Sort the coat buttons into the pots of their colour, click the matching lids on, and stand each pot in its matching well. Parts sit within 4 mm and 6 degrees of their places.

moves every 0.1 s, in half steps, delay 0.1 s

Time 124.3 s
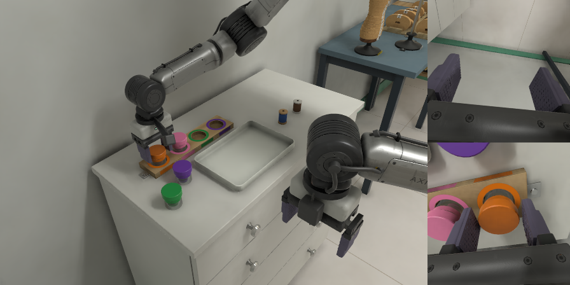C538 R456646427500600500428500431058e518585478 L539625341500600500572500430094e619586325

R502470496
R506460482
R512460463500500500503
R522472436
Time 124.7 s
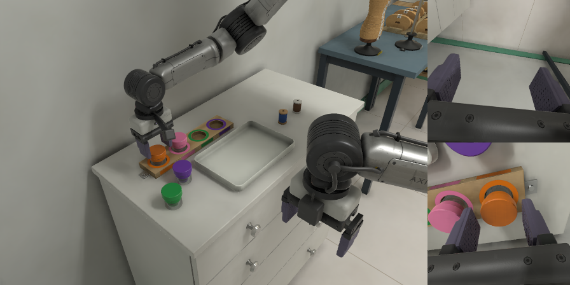C538 R457641425500600500428500431058e518584479 L539625341500600500572500430094e619586325

R532490415
R538500401
R536500397e500514432
R533502405e500512434
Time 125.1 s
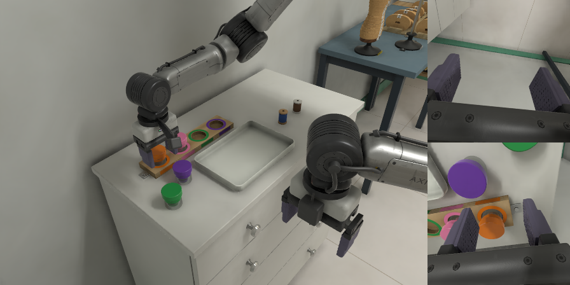C538 R463638409500600500428500431061e518587470 L539625341500600500572500430094e619586325

R528506418
R522512442
R513514467
R505510486
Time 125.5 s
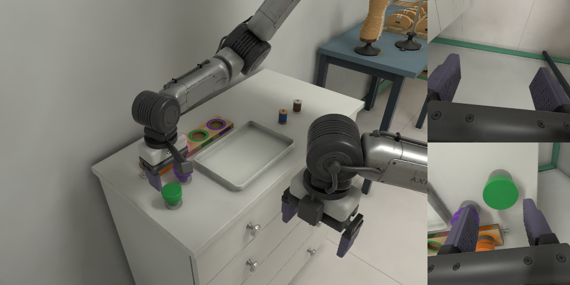C538 R469639392500600500428500431061e518590457 L539625341500600500572500430094e619586325

hold
hold
hold
hold
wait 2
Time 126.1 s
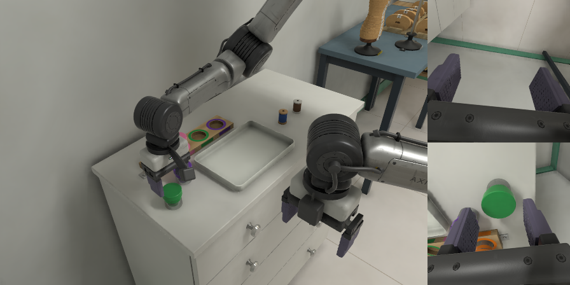C538 R470640390500600500428500431061e519590455 L539625341500600500572500430094e619586325

R498500502
hold
hold
hold
R502516498
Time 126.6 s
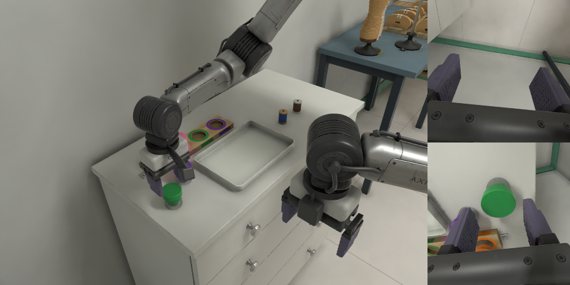C538 R469640390500600500428500431061e519590456 L539625341500600500572500430094e619586325

R502530498
R502536500
R500532500
R500520500
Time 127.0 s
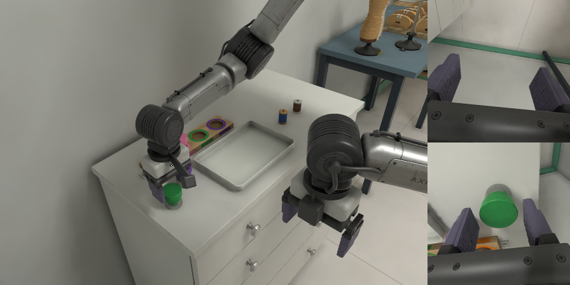C538 R470646390500600500428500431061e520591454 L539625341500600500572500430094e619586325

hold
hold
R500500500500500500480
hold
hold
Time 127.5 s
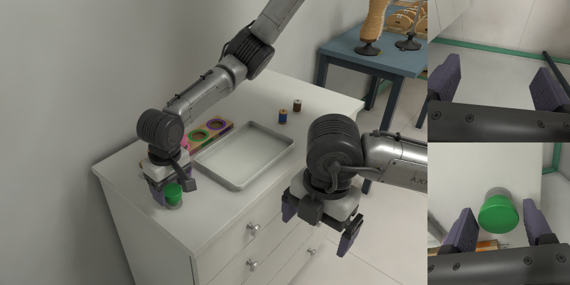C538 R470648390500600500428500431061e520591454 L539625341500600500572500430094e619586325

hold
hold
hold
R500496500
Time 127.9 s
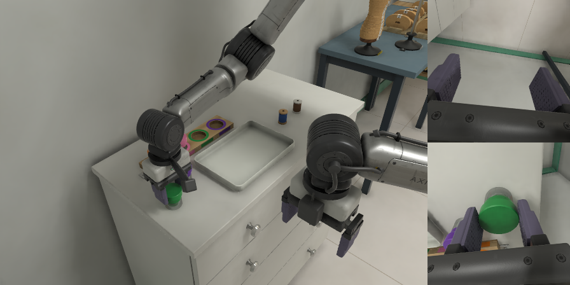C538 R470648390500600500428500431048e520591454 L539625341500600500572500430094e619586325

R500484500
R500466502500500500490
R501444510
R504430522
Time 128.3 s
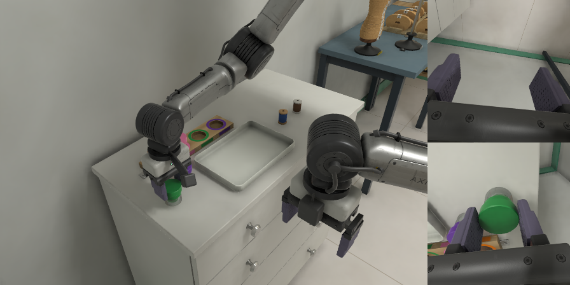C538 R470643390500600500428500431048e520591455 L539625341500600500572500430094e619586325

R510438547
R515456570e503492577
R519476594
R522492609
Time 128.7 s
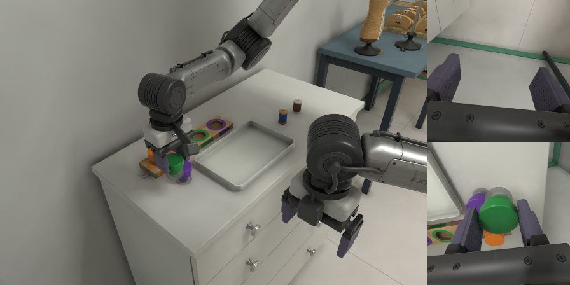C538 R472631401500600500428500431048e520589466 L539625341500600500572500430094e619586325

R524500611
R526502611
R524500611
R524500611
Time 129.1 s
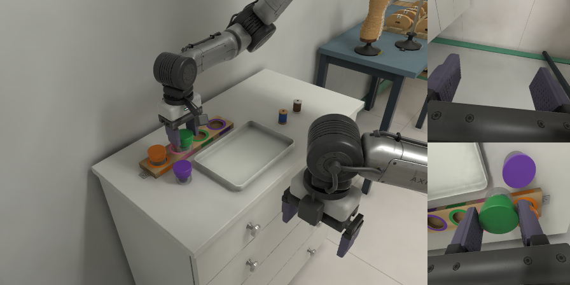C538 R477631425500600500428500431048e526586487 L539625341500600500572500430094e619586325

R522500611
R522502605
R518510586e534464566
R514520564
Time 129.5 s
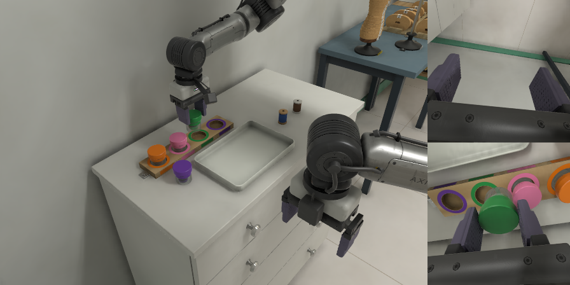C538 R482631447500600500428500431048e534579507 L539625341500600500572500430094e619586325

R507532537
R503542514
R502540502
R500532500
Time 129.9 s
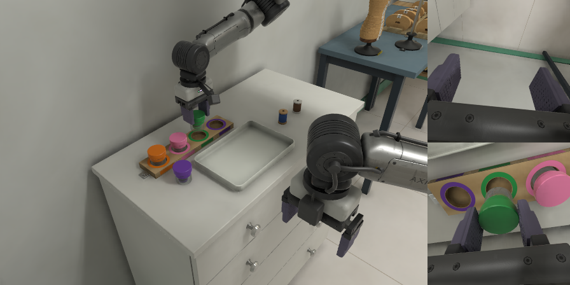C538 R483638454500600500428500431048e539577512 L539625341500600500572500430094e619586325

R500518500
hold
hold
R500500500
hold
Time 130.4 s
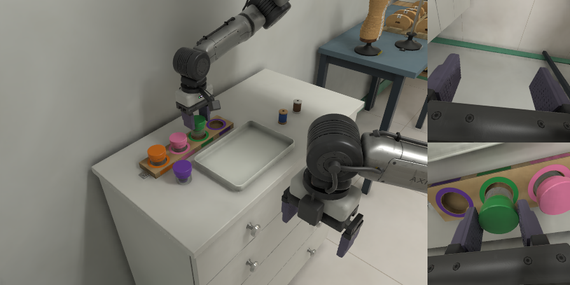C538 R483641454500600500428500431048e540578511 L539625341500600500572500430094e619586325

R500508500
R500514498
R500516498
R500516498
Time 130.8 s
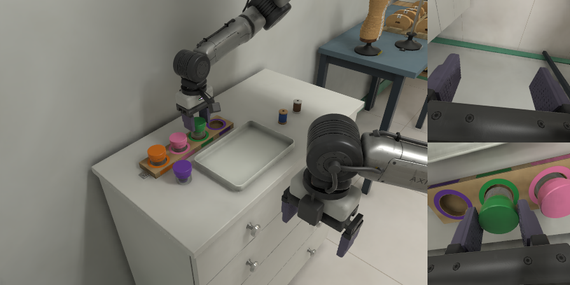C538 R483643454500600500428500431048e540579510 L539625341500600500572500430094e619586325

R500516500
R500512500
R500508500
hold
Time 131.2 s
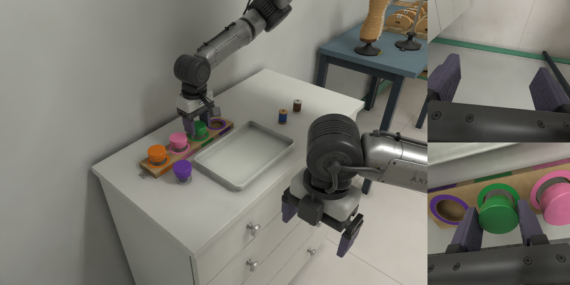C538 R483646453500600500428500431048e540580509 L539625341500600500572500430094e619586325

hold
R500500500
hold
hold
hold
R500500500500500500510
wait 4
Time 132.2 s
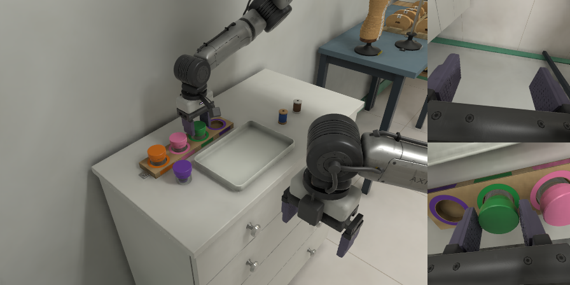C538 R483646453500600500428500431056e540580509 L539625341500600500572500430094e619586325

hold
R500494500
R500480500
R500466498
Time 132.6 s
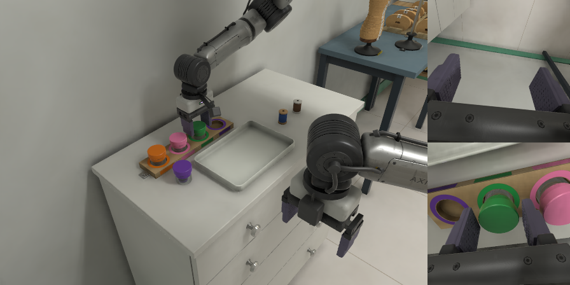C538 R483646453500600500428500431058e540580509 L539625341500600500572500430094e619586325

R499458492
R494464477
R489480451
R483492424
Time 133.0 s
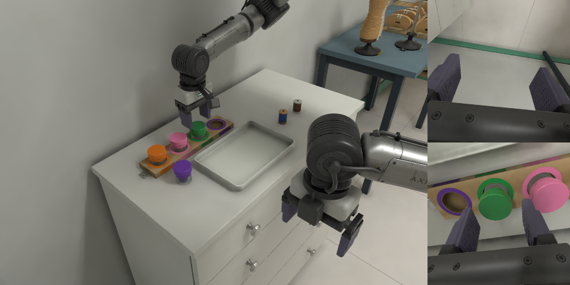C538 R483638450500600500428500431058e539579510 L539625341500600500572500430094e619586325

R481500404
R478500393
R476500389
R478500393
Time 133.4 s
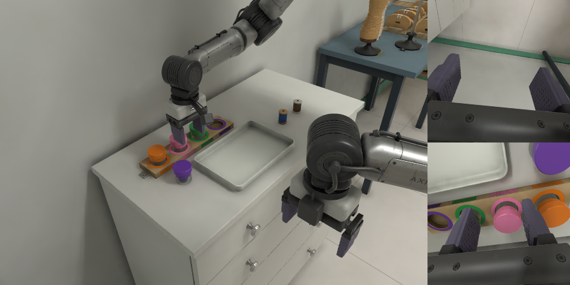C538 R478638430500600500428500431058e531585496 L539625341500600500572500430094e619586325

R483500408
R487504430
R492512459
R496516482
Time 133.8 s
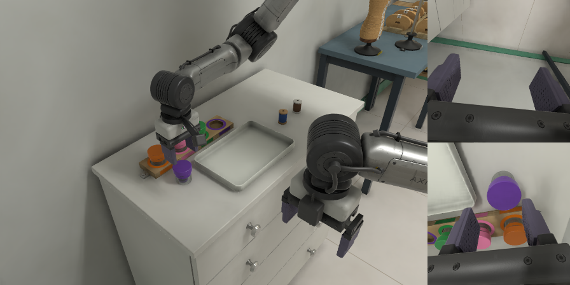C538 R475638413500600500428500431058e525590478 L539625341500600500572500430094e619586325

R498512496
R500504500
hold
hold
R500516500
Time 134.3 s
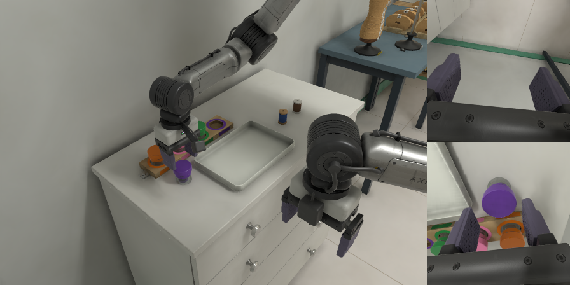C538 R474640411500600500428500431058e525590476 L539625341500600500572500430094e619586325

R500532498
R502538498
R502530498
R500518500
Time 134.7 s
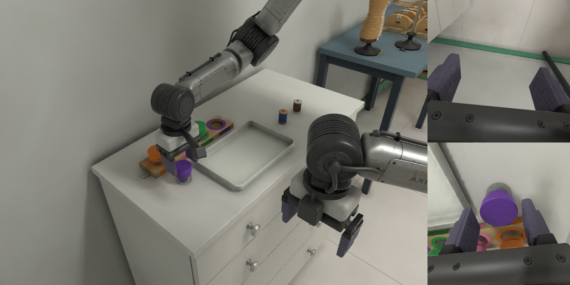C538 R475645411500600500428500431058e526591474 L539625341500600500572500430094e619586325

hold
hold
R500500500500500500483
hold
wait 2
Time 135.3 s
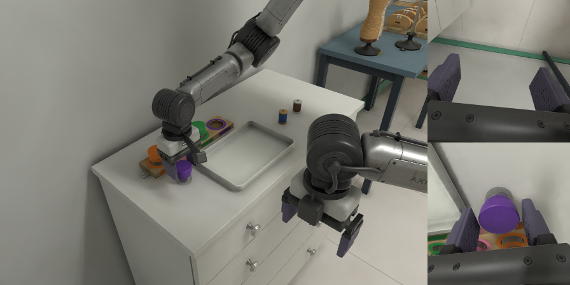C538 R475648411500600500428500431058e527592474 L539625341500600500572500430094e619586325

hold
hold
hold
hold
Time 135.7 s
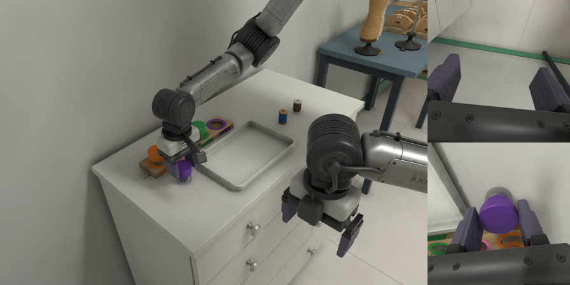C538 R475648411500600500428500431048e527592474 L539625341500600500572500430094e619586325

R500496500
R500484500500500500490
R500468502
R501448508e488486521
R504432516
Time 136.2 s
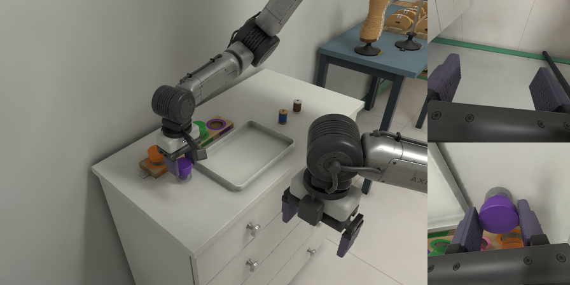C538 R475644411500600500428500431048e526591474 L539625341500600500572500430094e619586325

R514436538
R524452561
R532476583
R537492596
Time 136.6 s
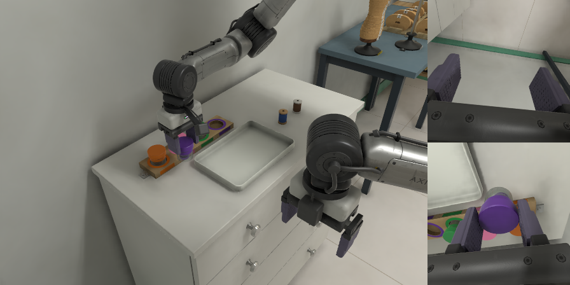C538 R477632418500600500428500431048e526588484 L539624341500600500572500430094e619586325

R538498602
R540500602
R540500602
R540500602e554454586
